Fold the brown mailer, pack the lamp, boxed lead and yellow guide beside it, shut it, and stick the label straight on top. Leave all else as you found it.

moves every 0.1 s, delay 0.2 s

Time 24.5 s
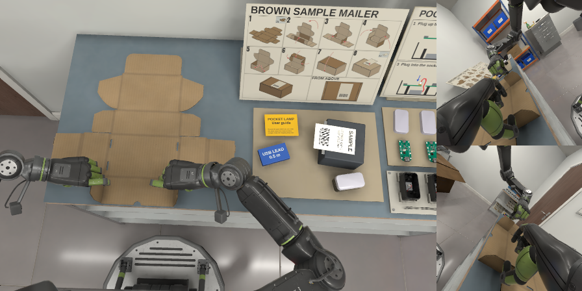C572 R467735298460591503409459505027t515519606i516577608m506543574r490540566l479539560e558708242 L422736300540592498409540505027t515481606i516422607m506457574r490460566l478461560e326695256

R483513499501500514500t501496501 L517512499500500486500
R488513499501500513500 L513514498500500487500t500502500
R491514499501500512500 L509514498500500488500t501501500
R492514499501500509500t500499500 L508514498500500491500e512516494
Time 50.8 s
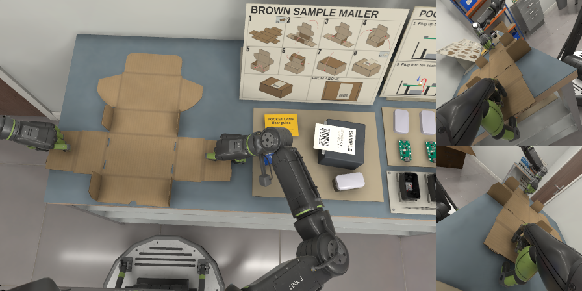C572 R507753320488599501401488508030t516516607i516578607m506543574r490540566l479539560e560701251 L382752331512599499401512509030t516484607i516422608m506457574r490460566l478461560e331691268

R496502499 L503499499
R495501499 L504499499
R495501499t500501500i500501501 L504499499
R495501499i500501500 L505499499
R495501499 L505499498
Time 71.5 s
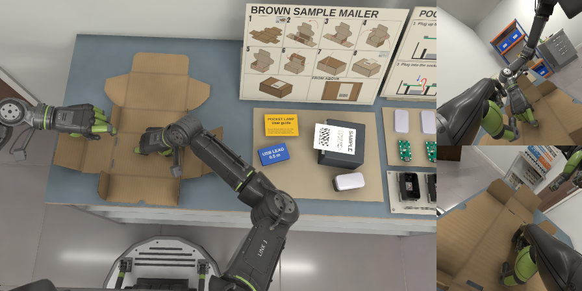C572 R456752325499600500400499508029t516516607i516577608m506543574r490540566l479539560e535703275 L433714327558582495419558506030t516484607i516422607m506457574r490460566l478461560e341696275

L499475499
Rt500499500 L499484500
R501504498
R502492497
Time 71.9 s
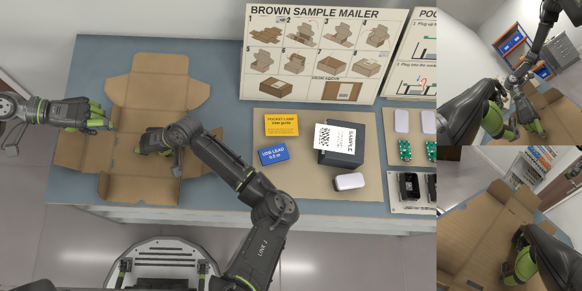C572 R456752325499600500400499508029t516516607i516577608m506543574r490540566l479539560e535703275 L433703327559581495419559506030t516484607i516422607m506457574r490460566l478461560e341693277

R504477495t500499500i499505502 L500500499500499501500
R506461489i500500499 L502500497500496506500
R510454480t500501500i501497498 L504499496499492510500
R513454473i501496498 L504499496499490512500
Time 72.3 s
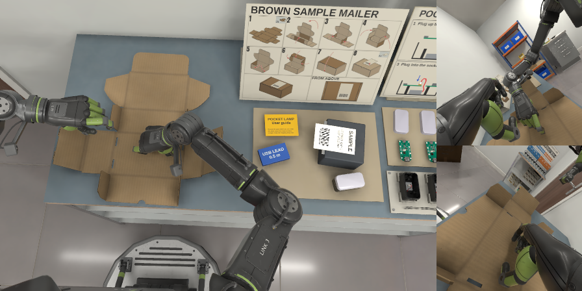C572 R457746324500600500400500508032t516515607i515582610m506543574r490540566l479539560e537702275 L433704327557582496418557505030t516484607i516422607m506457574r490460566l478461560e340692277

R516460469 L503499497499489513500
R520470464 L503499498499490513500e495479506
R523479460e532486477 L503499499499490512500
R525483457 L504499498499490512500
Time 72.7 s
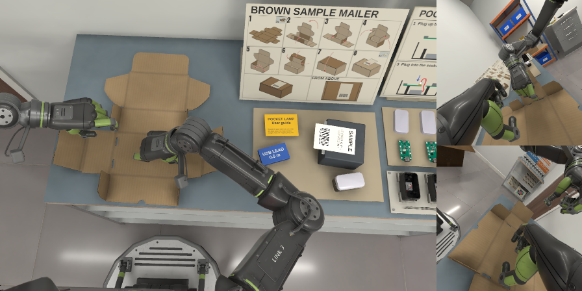C572 R463728312500600500400500508029t516516607i516578607m506543574r490540566l479539560e547695272 L434704326541591502409541491030t516484607i516422607m506457574r490460566l478461560e337686277

R523485459 L504500498499490512500
R514491473 L505505498498489512500
L507510497497488510500
R500499499 L508516498496487509500
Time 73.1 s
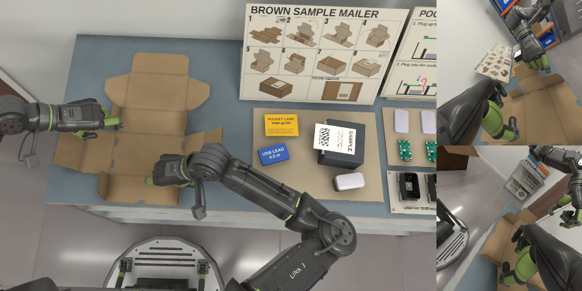C572 R474721295500600500400500508029t516516607i516578607m506543574r490540566l479539560e560689260 L435705326523597505406523476030t516484607i516422607m506457574r490460566l478461560e337677281

L509521499496487509500
L510523498497487509500
L510521498498488508500
L506512498499493504500
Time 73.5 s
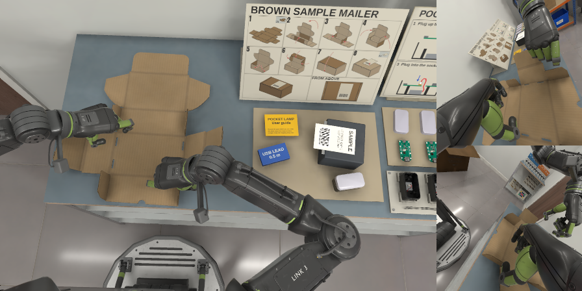C572 R474721294500600500400500508029t516516607i516578607m506543574r490540566l479539560e562688259 L438714326507600502410508457030t516484607i516422607m506457574r490460566l478461560e342676286

hold
L499499499500500500500
hold
hold
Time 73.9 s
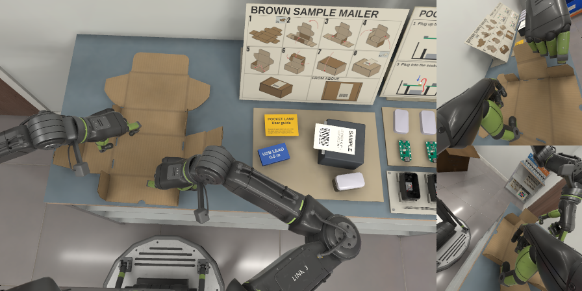C572 R474721294500600500400500508029t516516607i516578607m506543574r490540566l479539560e562688259 L440718325502600501414502449030t516484607i516422607m506457574r490460566l478461560e346677288

Rt501498504i499503506
Rt502491512i498511514
Rt501482516i499521516
Rt497476511i500522509
Rt499482504
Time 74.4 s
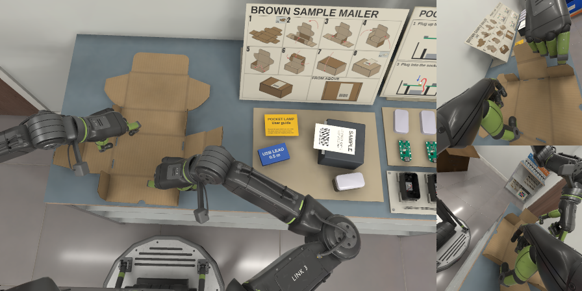C572 R474721294500600500400500508035t517513613i515583615m506543574r490540566l479539560e562688259 L440718326502600501414502449030t516484607i516422607m506457574r490460566l478461560e346677288

Rt499490499i501505499
Rt500497499
hold
Rt499499500
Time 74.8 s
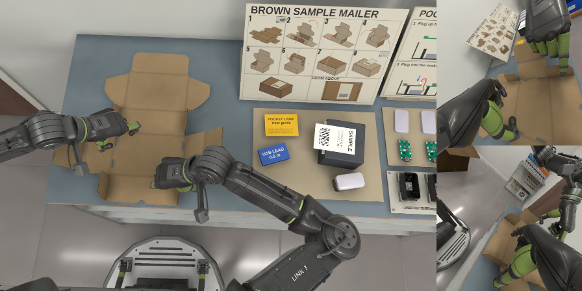C572 R474721294500600500400500508070t516489624i515605624m506543574r490540566l479539560e562688259 L440718326502600501414502449030t516484607i516422607m506457574r490460566l478461560e346677288

Lt500500501i500500501
Lt501502506i500496508m500500507r500500502
Lt502510513i501486515m499492527r499500518l501503508
Lt501519515i502478515m498465546r498486542l500497531
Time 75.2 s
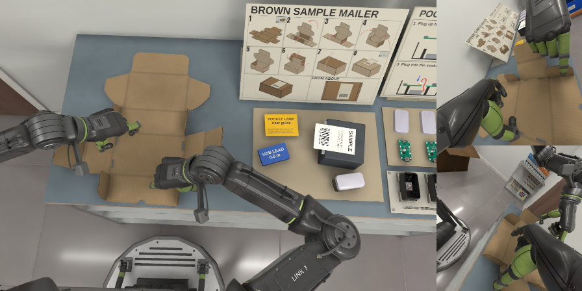C572 R474721294500600500400500508072t515487623i515605624m506543574r490540566l479539560e562688259 L440718326502600501414502449030t516484608i516422608m506457574r490460566l478461560e346677288

Lt497523509i504480507m498442540r497449551l496469547
Lt499517503i502491502m499448521r498436534l492438534
Lt499509500i503496500r500455511l493442510
Lm500489500r500478499l498471496
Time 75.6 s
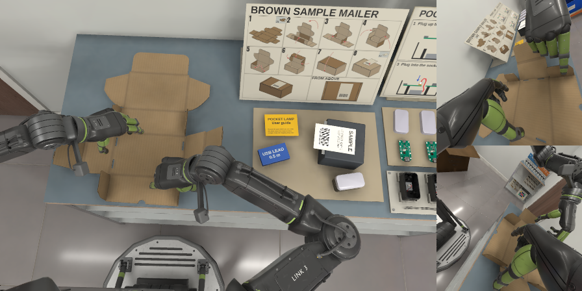C572 R474721294500600500400500508072t515488623i515605624m506543574r490540566l479539560e562688259 L440718326502600501414502449087t516507624i519397624m504413625r488430620l476445604e346677288

Lt499501500r500491499l500490495
Lr500495499l500493496
hold
hold
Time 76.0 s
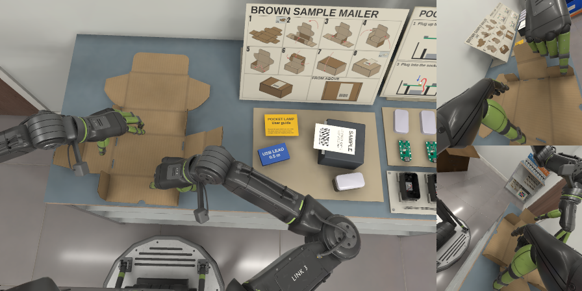C572 R474721294500600500400500508072t515488623i515605624m506543574r490540566l479539560e562688259 L440718326502600501414502449096t515512623i521396625m504394626r488394622l472401605e346677288

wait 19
R500502499t500512502i500483502 L515516495t500493502i500504501m500505500r500505500l500502501
R500504499t500514502i500482502 L529532493499500500500
R501504500t500514501i500485501 L524539494t500494501i500503500r500505500e520519506
R501504500i500489500 L510539497m500504500r500503500l499499500
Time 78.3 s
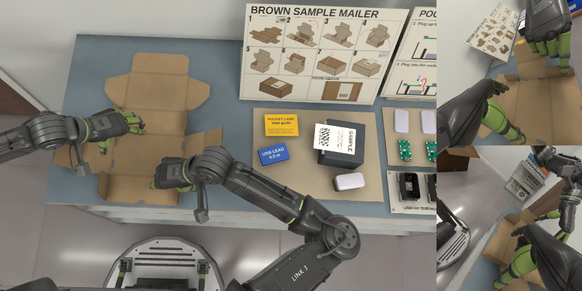C572 R474721294500600500400500508067t515490623i515601625m506543574r490540566l479539560e562688259 L442721325502600501414502449096t515511623i521398625m504395626r488395622l473400604e348679289

R499504499i500489500 L501539498501500500500
R498504498501501500500t500503498i500489500 L499538498t500501500i501494498m500499500
R499504499t500508500i500488500 L499530498t500493501i500495499m500501500
R500504499500500500500t500511500i500493500 L500520499t500500499i500495498
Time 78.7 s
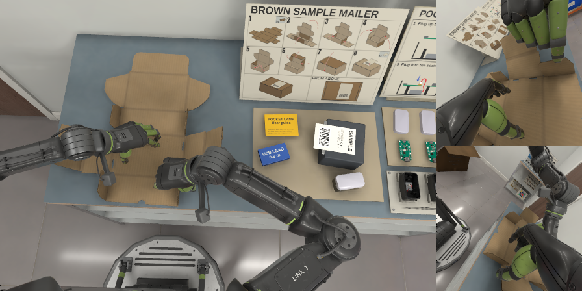C572 R474724294500600499400500508043t515504625i515581626m506543574r490540566l479539560e562689258 L449739324501600500414501449087t515505625i520405627m504401625r488400621l472401605e354688289

R500504499t500511500i500494500 L500514500t500501500i500497499
R500504499t500510500i500496500 L499512499
R500504499t500510500 L497511498t500501500
R499504500t500503500i500494499
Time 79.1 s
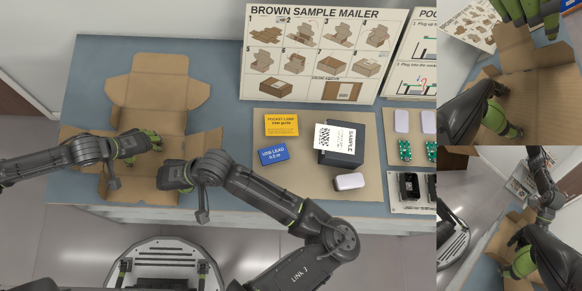C572 R474726294500600500400500508027t515515625i515570626m506543574r490540566l479539560e562690257 L449748324502600501414502450086t515504624i521403627m504401625r488400622l472401605e355693288

R499504501t501515496i502483495m500500498r500500498l500500498
R499504501t500505499i500496499m500501500r500501500l500499500 Lt500496500i500494498m500501500
R499504500t501513497i501492497m500500498r500500498l500500498 Lt500490501i500497499m500502500
R499504499t499496502i498511503m500500502r500500501l500500501 Lt500484502i500501500m500504500
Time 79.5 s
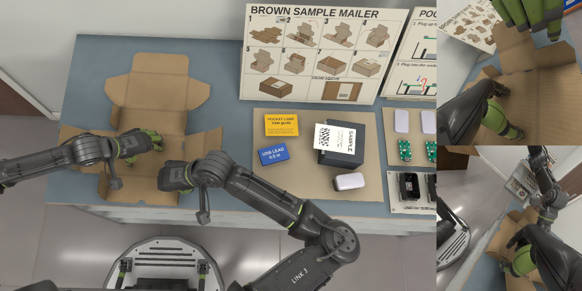C572 R474728294500600500400500508012t515525624i516561624m506543573r490540565l479539559e562691257 L450748324501600501414502449087t515505624i520404627m504402625r488400622l472401605e356693288

R499504500i499509502 Lt500487502i501500500m500504501
R500504500 Lt500490502i500498500m500503501
Lt500493501i500497499
Li500497499
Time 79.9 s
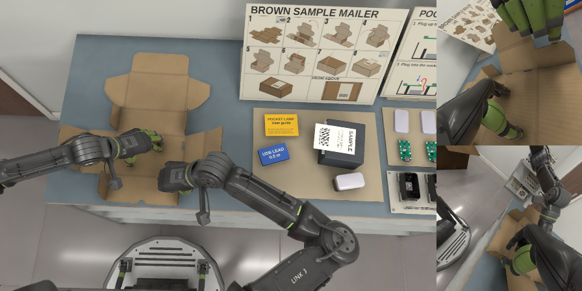C572 R474730294500600500400500508010t515529624i515564625m506543574r490540565l478539559e562692256 L449748324501600501414501449085t515504624i520405627m504402625r488400622l472401605e356693288

Lt500492501
Lt500493501m500501500
R499501500 Lt500496501i500498500
R499509500 Lt500497501
